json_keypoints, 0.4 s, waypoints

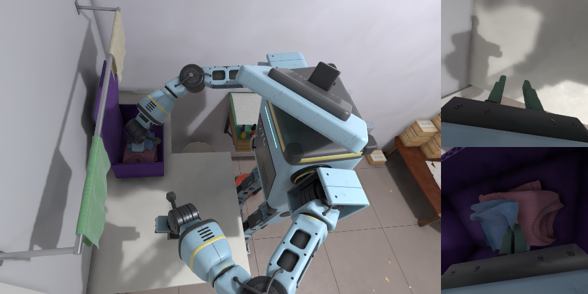R 573 -226 64, 4 -26 -96, 2 96 -26, 3. L 448 218 200, 26 -15 -95, -97 0 -26, 36. Base. Camera 419 498 1139, -18 -54 -82, -98 12 13
{"right": {"points": [568.8, -194.6, 179.7, 573.0, -237.4, 67.1, 573.4, -215.0, 61.0]}, "left": {"points": [417.8, 236.0, 314.6, 421.2, 217.8, 192.7, 475.7, 217.9, 207.3]}, "base": [0.0, 0.0, 0.000]}

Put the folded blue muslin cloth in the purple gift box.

{"right": {"points": [568.2, -191.7, 178.0, 572.4, -240.0, 66.9, 573.0, -206.5, 57.8]}, "left": {"points": [417.9, 235.9, 314.9, 421.4, 217.7, 193.1, 475.8, 217.8, 207.6]}, "base": [0.1, -0.1, 0.000]}
